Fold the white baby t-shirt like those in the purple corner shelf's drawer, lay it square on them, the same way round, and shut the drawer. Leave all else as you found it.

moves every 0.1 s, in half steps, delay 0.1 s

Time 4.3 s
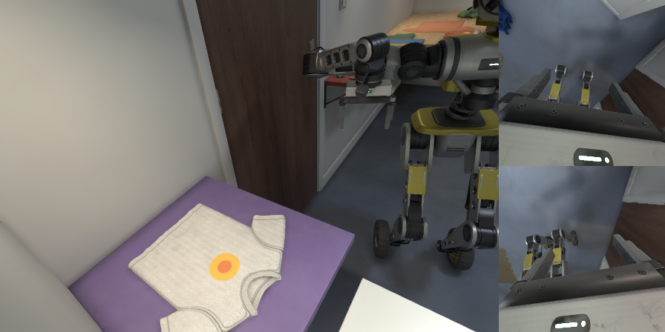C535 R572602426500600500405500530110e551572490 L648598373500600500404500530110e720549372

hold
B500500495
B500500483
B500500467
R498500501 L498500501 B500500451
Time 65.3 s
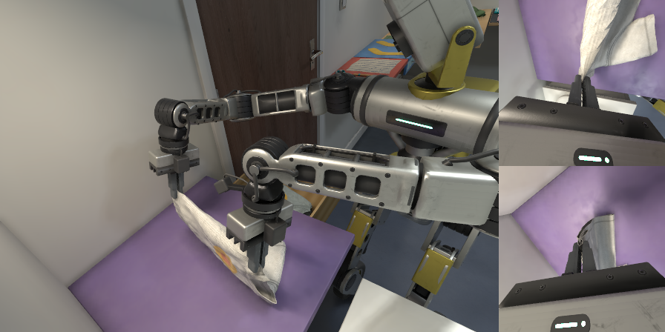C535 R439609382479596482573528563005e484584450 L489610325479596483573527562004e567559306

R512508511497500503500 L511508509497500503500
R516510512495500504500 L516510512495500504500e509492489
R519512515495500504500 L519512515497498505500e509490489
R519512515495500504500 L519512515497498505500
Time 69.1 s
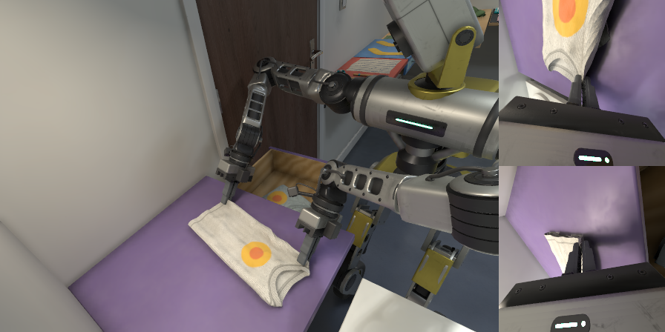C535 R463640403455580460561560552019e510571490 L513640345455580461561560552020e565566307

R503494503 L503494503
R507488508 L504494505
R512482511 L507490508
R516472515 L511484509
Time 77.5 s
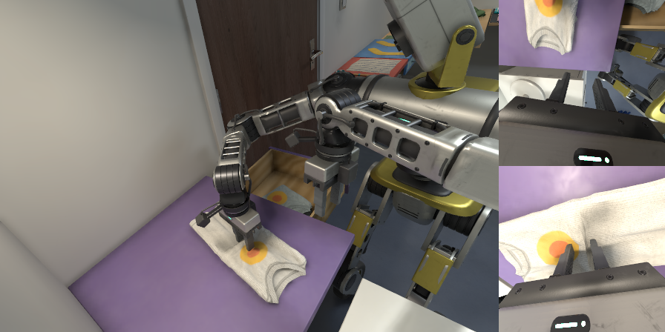C535 R479642365500600499435501576031e485596437 L529606354492599493576511565044e574556298

R498508501
hold
hold
R498506501500500500496
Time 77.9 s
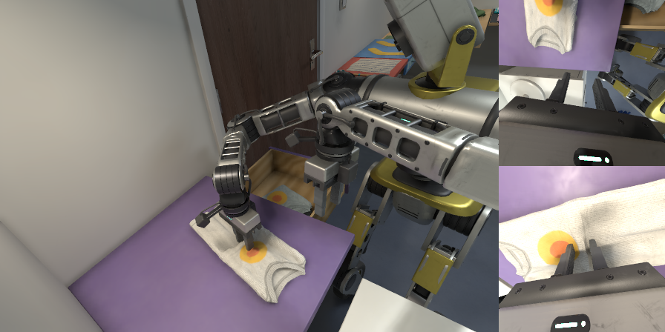C535 R479642365501600500435501576029e485596436 L529606354492599493576511565044e574556298

hold
R498508504501500502497
hold
R500506503503502500497
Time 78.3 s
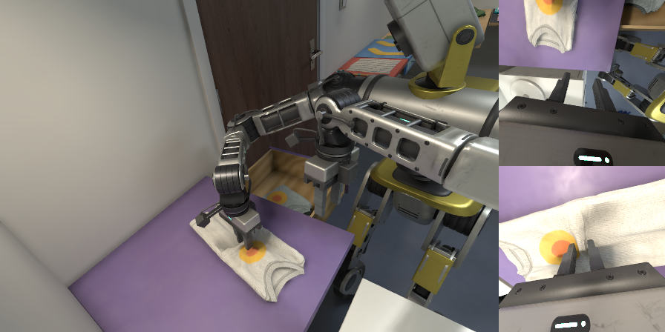C535 R479642365500600499435501576022e485596437 L529606354492599493576511565044e574556298

hold
R498508501501500502496
hold
R497506503
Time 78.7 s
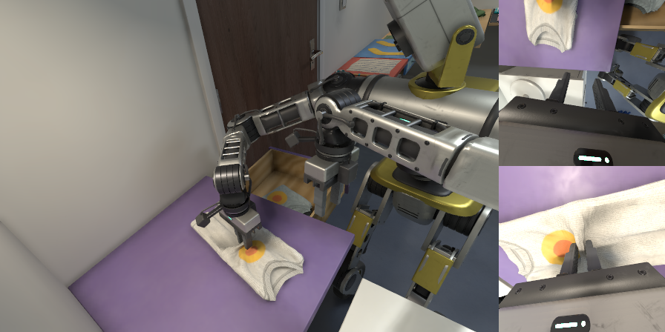C535 R479642365500600499435501576016e485596436 L529606354492599493576511565044e574556298

hold
R498506504502500499492
R500506503502500499492
R498506501
hold
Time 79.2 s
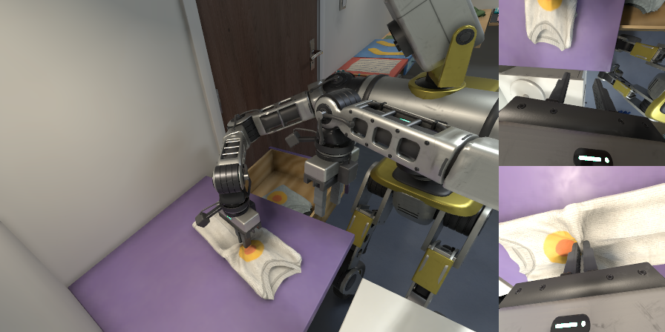C535 R479642365501600499435501576007e485596437 L529606354492599493576511565044e574556298

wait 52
R498500501
R498498501
R498494501
R498488501
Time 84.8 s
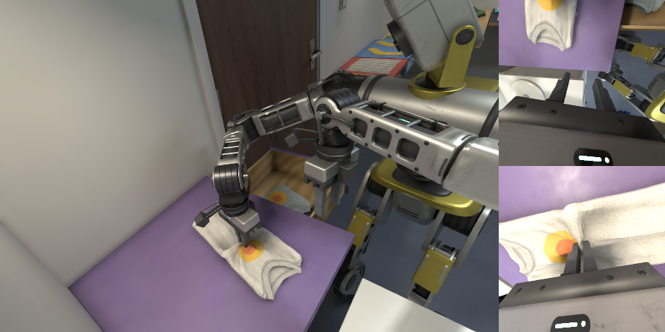C535 R479641365501600500435501576007e484596436 L529606354492599493576510565044e574556298

R500482500
R500478500
R502478499
R500478500501500502495
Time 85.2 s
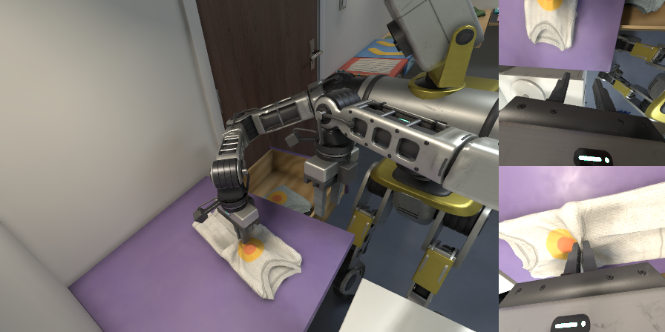C535 R479637365501600500435501576007e484594436 L529606354492599493576511565044e574556298

R500478500
R500478500500500500500
R502480499
R500482500
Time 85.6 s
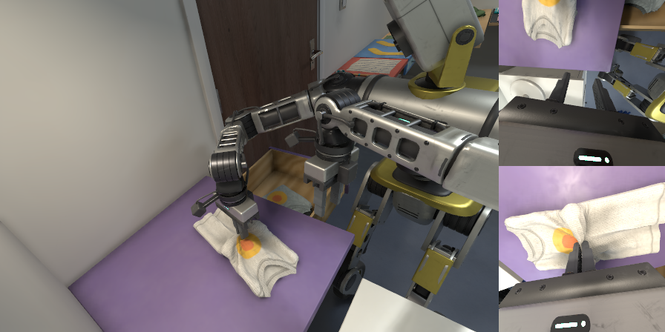C535 R479633365500600500435500576004e484593435 L529606354492599493576511565044e574556298

R500488500
R500492500e497486503
R500494500e497486503
Re500498503
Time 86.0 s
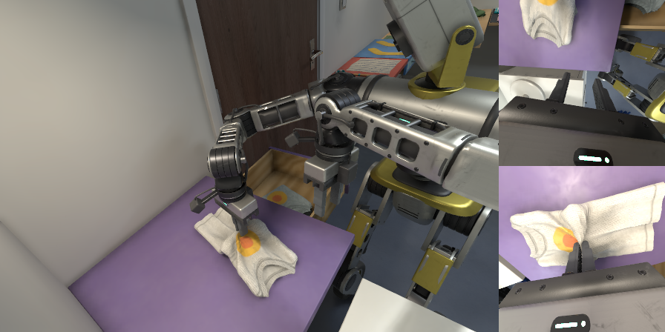C535 R479630365500600500435500576004e483590435 L529606354492599493576510565044e574556298

hold
hold
hold
R500496500
R500492500
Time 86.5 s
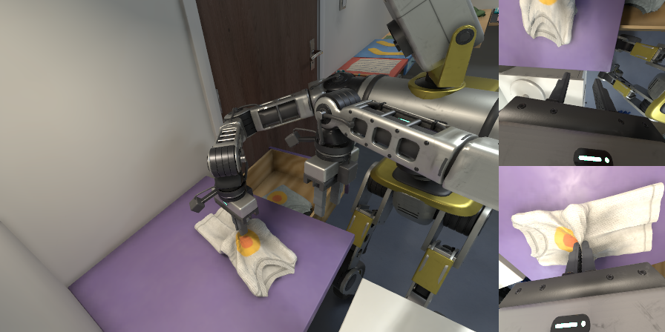C535 R479630365500600500435500576004e483591435 L529606354492599493576511565044e574556298

R500484500
R500480500e496478498
R500476500e496474501
R500474500e497480503
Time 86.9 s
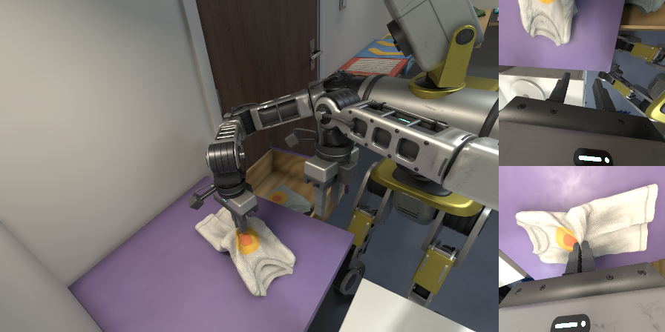C535 R479627365500600500435500576004e483588435 L529606354492599493576510565044e574556298

R500474500e497480500
R500474500e497476503
R498474501e497476500
R500474500e498480501
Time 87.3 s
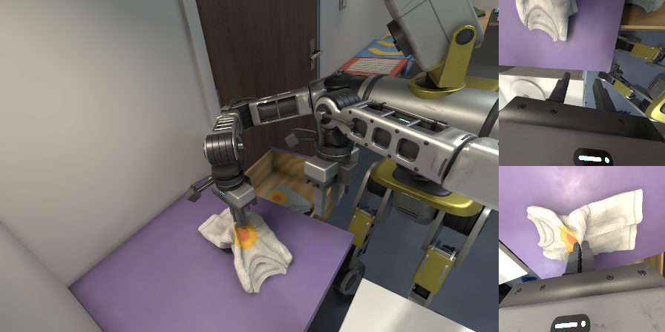C535 R479621365500600500435500576004e482582435 L529606354492599493576510565044e574556298

R500474500e498478501
R500474500e498476501
R500476500e499476498
R500478500e499478498
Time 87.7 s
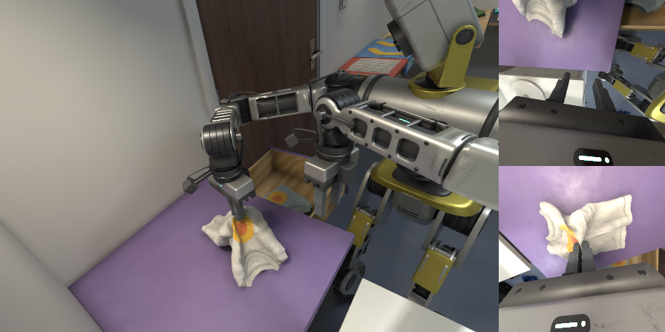C535 R479616365500600500435500576004e482577435 L529606354492599493576510565044e574556298

R500484500e500486500
R499490498e502486499
R500494500
hold
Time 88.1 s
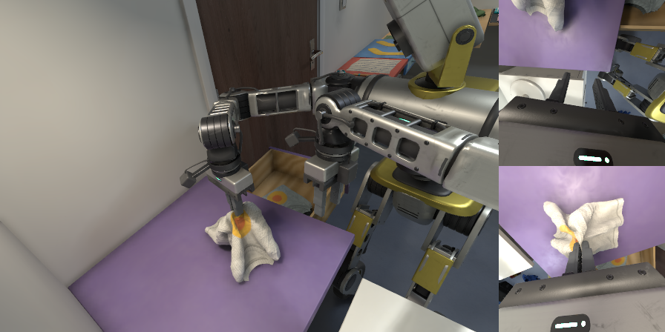C535 R479613365500600500435500576004e482574435 L529606354492599493576511565044e574556298

R500500500
hold
hold
R500504500
R500508500
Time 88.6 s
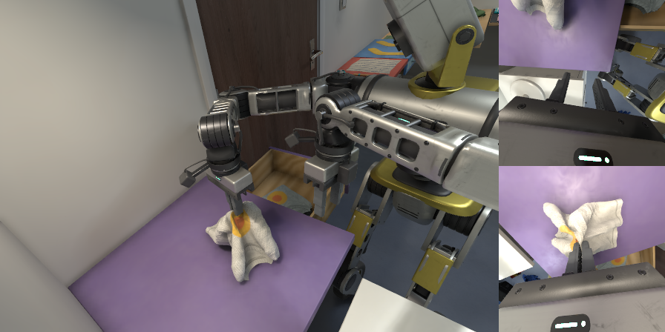C535 R479612365500600500435500576004e482574435 L529606354492599493576511565044e574556298

R500512500
R500516500
R500520500498500501500
R500520500
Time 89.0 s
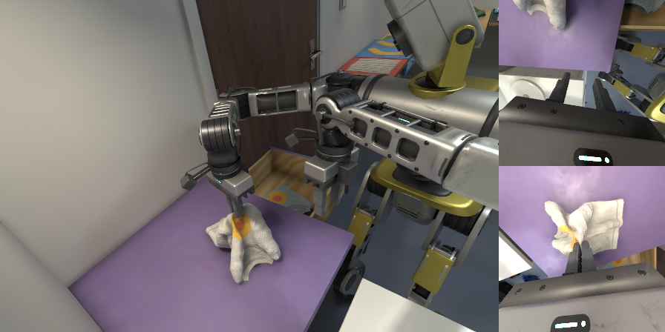C535 R479615365500600500435500576004e482575435 L529606354492599493576511565044e574556298

R500522500
R500522500
R500522500
R500522500
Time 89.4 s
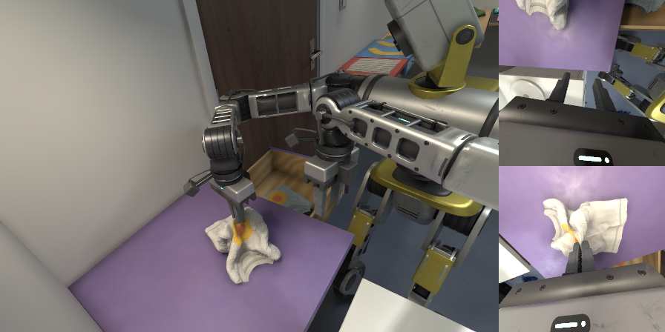C535 R479620365500600500435500576004e482578436 L529606354492599493576511565044e574556298

R500522500
R500522500
R500522500
R500522500
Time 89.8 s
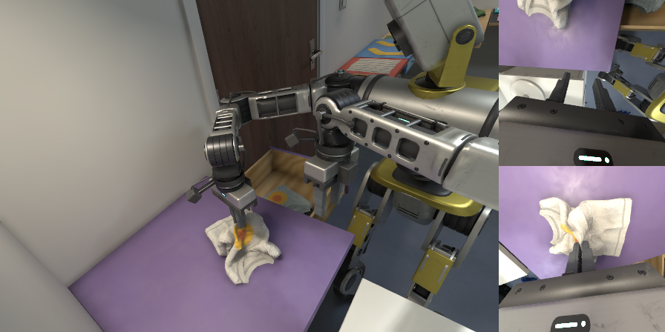C535 R479625365500600500435500576004e482580437 L529606354492599493576511565044e574556298

R500520500
R500520500
R500520500
R500518500
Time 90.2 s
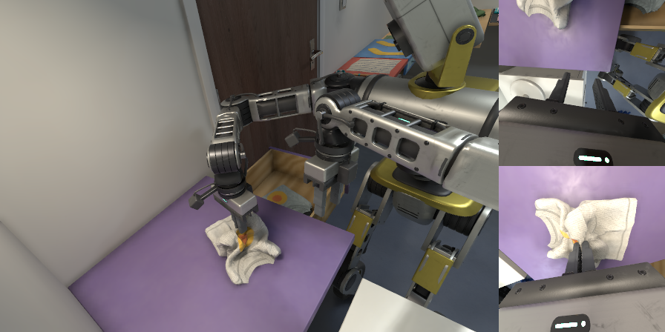C535 R479629365500600500435500576004e482581437 L529606354492599493576511565044e574556298

R498514501
R498510501
R500506500
hold
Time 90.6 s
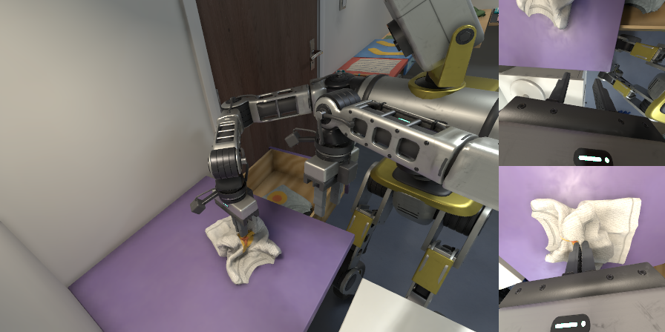C535 R479632365500600500435500576004e482583437 L529606354492599493576511565044e574556298

hold
hold
R500500500500498500527
hold
R500500500500500500500
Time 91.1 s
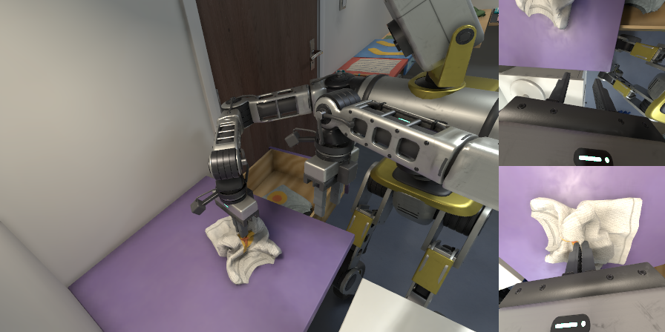C535 R479632365500600500435500576004e482583437 L529606354492599493576511565044e574556298

hold
R500498500
R500494500
R500486500
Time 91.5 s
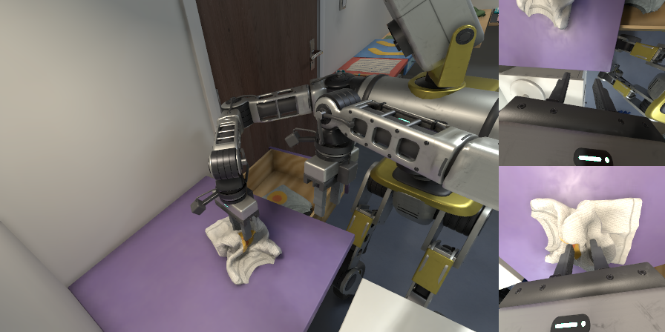C535 R479632365500600500435500576031e482583437 L529606354492599493576511565044e574556298

R500478500
R500470500
R500460500
R500464500500506500500
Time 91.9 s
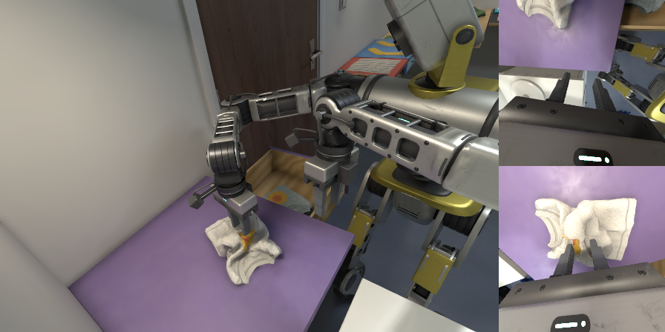C535 R479627365500600500435500576031e482581437 L529606354492599493576511565044e574556298

R498478501500514500500
R498494507500522500500
R499500514500530500500
R499500520500532500503 L497502500
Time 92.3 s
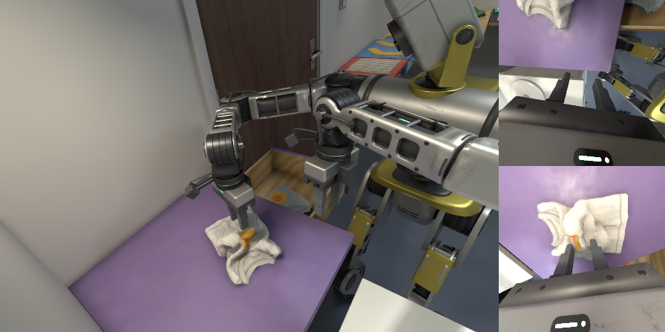C535 R479623366500600499444500583031e482579437 L529606354492599493576510565044e574556298

R497500524502532499500 L494504500
R498500528502532499500 L490508501502500499500
R498500531500532500500 L487510501
R498500534500532500500 L486512502502500499500
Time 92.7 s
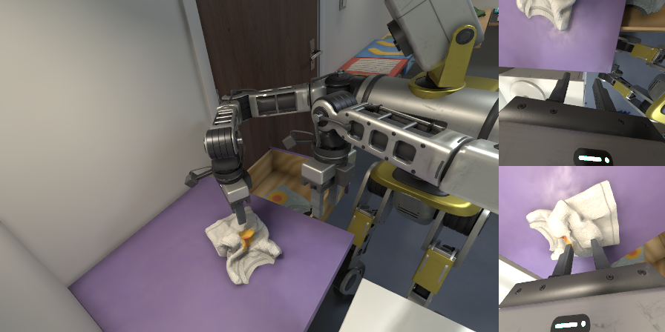C535 R478623372500600500469500595034e483579443 L527607354493600494576510565044e573557299

R498500537500532500500 L481514503502500499500
R498502537500532500500 L480516502502500499503
R498502537500532500503 L479516500502500499500
R499500535500530500500 L479516500502500499500
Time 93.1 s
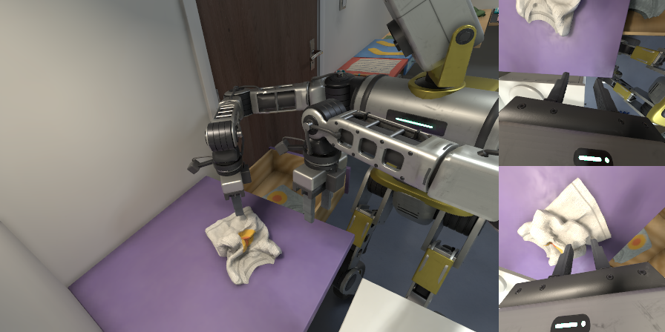C535 R478623379500600500490500599034e484579449 L523610354494600495576508565047e572558300

R501500534500530500500 L480516502502500499500
R501500531500532500500 L480516502
R502500527502532499500 L480516502502500499500
R503500521502532499500 L480516502
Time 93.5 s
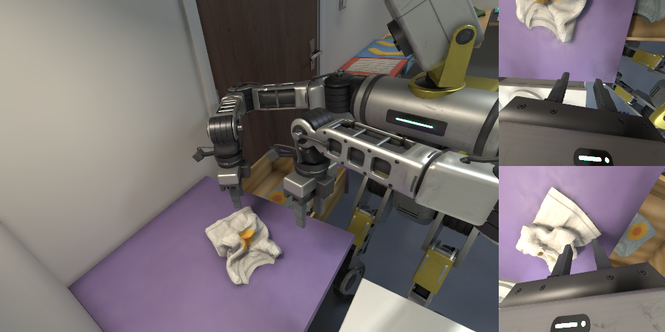C535 R478623387500600500516500599037e486579458 L518614354495600496576506565047e569561303

R503502516500532500500 L479516500502500499500
R505502512500532500503 L480516502502500499500
R505504512500532500500 L480516502502500499500
R505506512500532500500e505496512 L479514500502500499500
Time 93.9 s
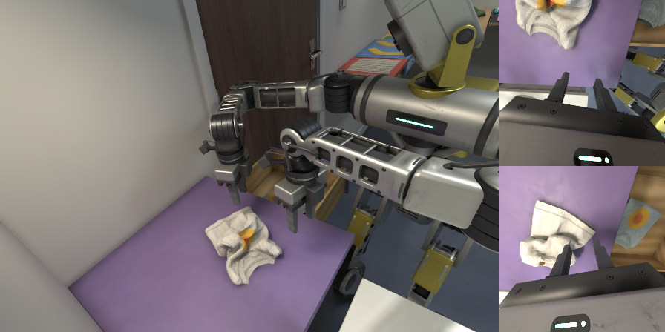C535 R479623390500600500537500593040e487579460 L514617354496600497576505565047e567563304

R505508512500530500500e505492512 L479514500502500499500
R505510509500530500500 L480516502502500499500
R505512509500532500500 L480516502502500499500
R504514510500532500503 L480516502502500499500
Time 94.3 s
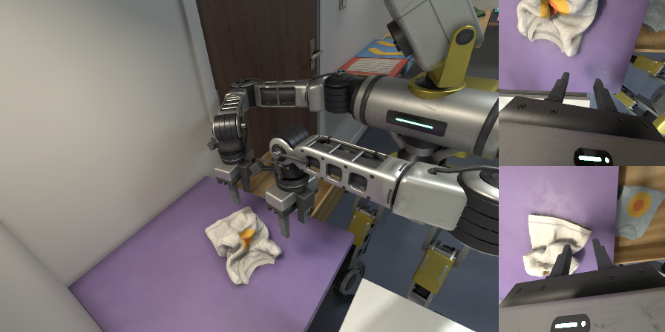C535 R480625392500600500557500582040e488578463 L510620355498600498576503565047e565566307

R504516510500532500500 L480516502502500499500
R504516507500532500500 L480516502502500499503
R505516506500532500500 L480516502502500499500
R504518505500530500500 L482514500
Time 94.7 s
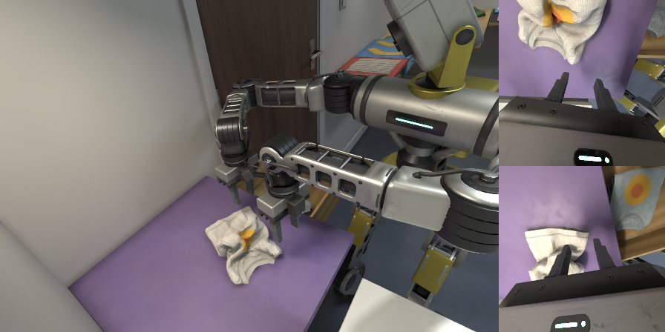C535 R481628394500600500575500566043e489579465 L506624355499600499576501565050e563568310

R502516506500528500500 L482514500502500499500
R501512504500522500500 L484512500
R501510502500516500500 L489508502
R501506502500510500500 L493504501
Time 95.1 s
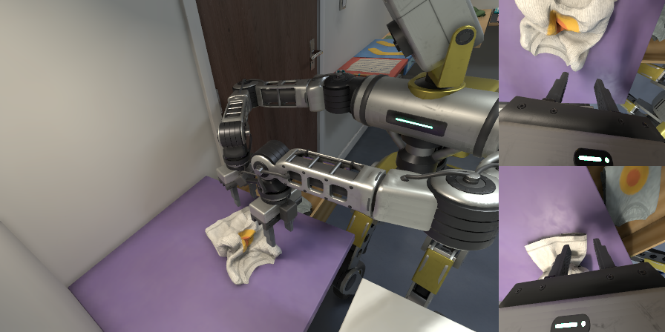C535 R481632395500600500587500550043e490580466 L502627355500600500576500565050e561571313

R501502502500506500500
R500500500
hold
hold
R499502498 L498504501
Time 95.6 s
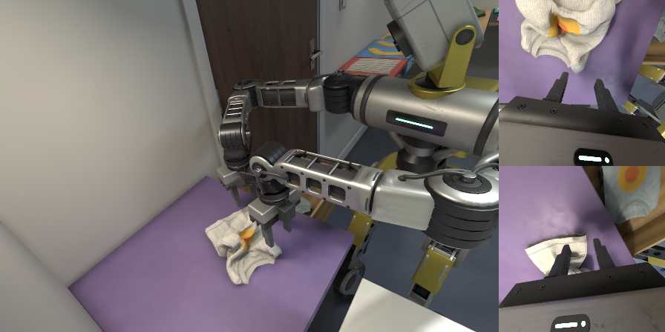C535 R481632395500600500588500547043e490580466 L501627355500600500576500565050e561571314

R500502497500502500496 L496510501502500499496
R502504496500506500500 L494514502
R502506496500508500496 L494518502500500500493
R503510495500508500500 L494520502
